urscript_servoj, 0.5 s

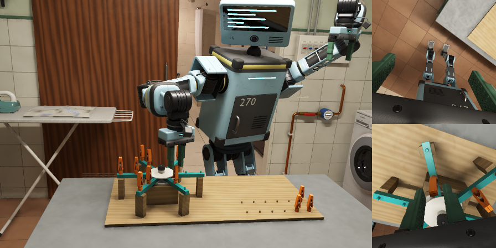R joints 74 77 -52 79 -98 97 -9, 427 -604 1034, 1 0 -100, 15 -99 0, 27. L joints 143 28 -85 82 124 -116 63, 404 154 1373, 0 0 -100, 0 -100 0, 110. Torso joints 493. Base. Camera 1293 -1052 1445, -84 47 -27, 47 88 4
servoj([1.2992, 1.3393, -0.9119, 1.3743, -1.7140, 1.6992, -0.1626]) # right
rq_move(193) # right
servoj([2.4919, 0.4941, -1.4893, 1.4329, 2.1645, -2.0200, 1.1074]) # left
rq_move(0) # left
set_torso([0.493])
set_base([0.000, 0.000, 0.0000])

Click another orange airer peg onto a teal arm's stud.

servoj([1.3612, 1.2519, -0.9031, 1.4056, -1.7493, 1.7888, -0.1692]) # right
servoj([2.4914, 0.4943, -1.4895, 1.4324, 2.1640, -2.0199, 1.1065]) # left
set_base([0.000, 0.000, -0.0001])
